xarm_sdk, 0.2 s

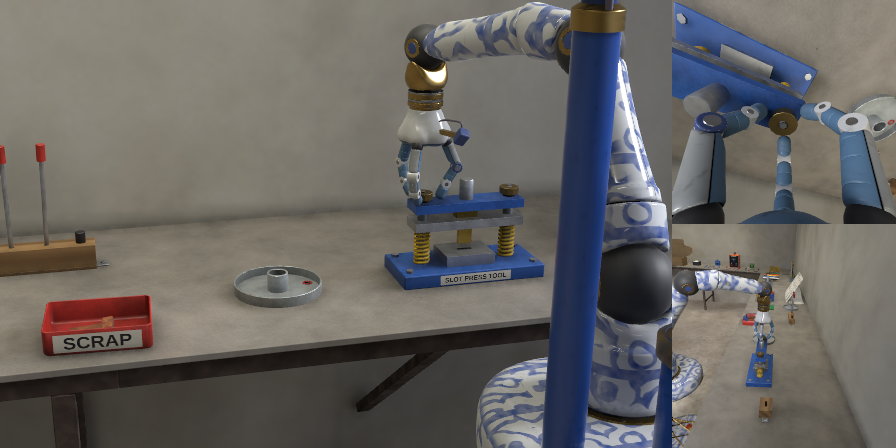R 538 122 156, 0 0 -100, 13 99 0, 44, tips 0 -30 146, 26 15 146, -26 15 146. Base. Camera -1044 708 657, 92 -25 -32, -26 -97 0
arm.set_servo_cartesian([538.1, 122.2, 155.6, -180.0, 0.1, 172.6])
arm.set_gripper_position(265)
arm.move_thumb(0.0, -30.3, 146.3)
arm.move_index(25.8, 15.1, 146.2)
arm.move_middle(-26.1, 15.4, 146.3)
base.move(0.0, 0.0, 0.0)

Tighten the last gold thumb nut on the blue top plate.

arm.set_servo_cartesian([537.9, 121.9, 155.4, -180.0, 0.1, 200.5])
arm.set_gripper_position(266)
arm.move_thumb(0.0, -29.8, 146.4)
arm.move_index(26.0, 15.3, 146.3)
arm.move_middle(-26.0, 15.4, 146.2)
